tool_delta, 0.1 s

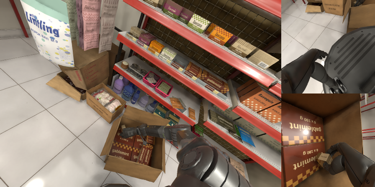R 181 876 339, -7 88 48, -87 18 -46, 24, tips 15 30 124, 23 69 125, 6 68 125, -10 42 56, -22 42 51. L -60 744 -223, 34 93 -16, 44 -31 -85, 96, tips 15 12 123, 21 -106 124, 4 -106 125, -13 -107 122, -28 -104 102. Base. Head -48 29. Camera 1048, 25 70 67, 94 -34 0

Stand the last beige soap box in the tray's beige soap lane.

R508497496509504516485t504537483i498478493m500482492r500500500l500500500 L500500500 B500500500
